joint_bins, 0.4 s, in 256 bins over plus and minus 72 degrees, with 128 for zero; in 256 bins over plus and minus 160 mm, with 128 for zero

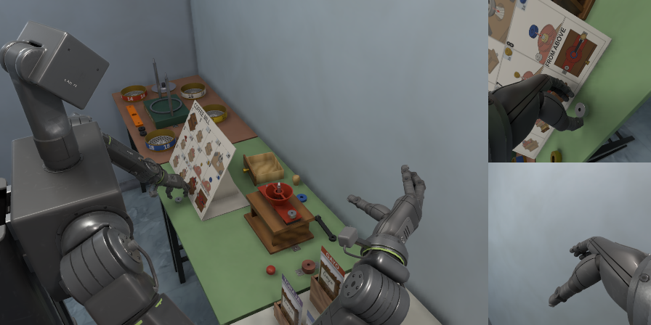R joints 25 38 19 109 98 -54 34, 523 -286 620, 26 96 -6, 89 -21 41, 81, tips 13 -10 103, 18 89 104, 3 90 105, -11 90 102, -24 88 86. L joints -6 70 -43 71 -30 -5 90, 351 568 42, 3 29 -96, -99 12 0, 41, tips 13 -13 105, 20 -66 105, 5 -66 105, -8 -34 55, -18 -32 50. Torso joints 865. Base. Camera 111 -697 1058, 31 76 -57, 91 -41 -5

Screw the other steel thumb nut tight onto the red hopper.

128 128 128 128 128 128 128 255 128 128 128 128 128 128 128 128 128 128 128 128 128 128 128 127 117 137 116 122 134 124 131 128 128 128 128 128 128 128 128 128 128 128 128 128 128 128 128 128 128 128
